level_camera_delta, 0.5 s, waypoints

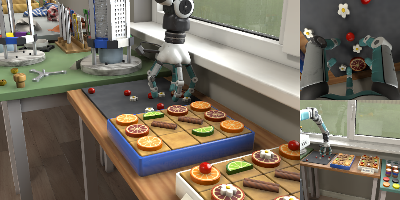R 54 372 1061, -10 99 -8, 79 12 60, 89, tips 0 -52 146, 48 -15 146, 33 42 146, -33 42 146, -48 -15 146. Base. Camera 400, 0 35 94, 100 1 0

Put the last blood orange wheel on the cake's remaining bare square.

R489474495500500500503t500498500i503499500m499502501r502503500l496499500 B500500500
